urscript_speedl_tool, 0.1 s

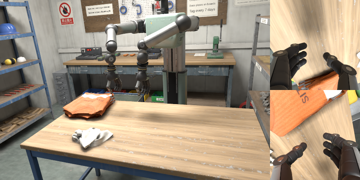R -189 490 1419, 1 100 -1, 63 0 77, 40, tips 0 -30 144, 23 29 146, 0 28 146, -23 28 146. L 9 485 1320, -9 99 -11, -62 -14 -77, 41, tips 0 30 145, 23 -28 147, 0 -29 147, -23 -29 147. Base. Camera 1449, -3 33 94, 100 8 0

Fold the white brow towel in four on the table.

speedl(in_tool([0.000, -0.003, 0.002, 0.00, 0.00, 0.00]), a=5) # right
rq_move(173) # right
set_thumb([0.000, 0.000, 0.000]) # right
set_index([0.000, 0.000, 0.000]) # right
set_middle([0.000, 0.000, 0.000]) # right
set_ring([0.000, 0.000, 0.000]) # right
speedl(in_tool([0.000, 0.000, 0.000, 0.00, 0.00, 0.00]), a=5) # left
rq_move(173) # left
set_thumb([0.000, 0.000, 0.000]) # left
set_index([0.000, 0.000, 0.000]) # left
set_middle([0.000, 0.000, 0.000]) # left
set_ring([0.000, 0.000, 0.000]) # left
set_base([0.145, 0.034, -0.04])
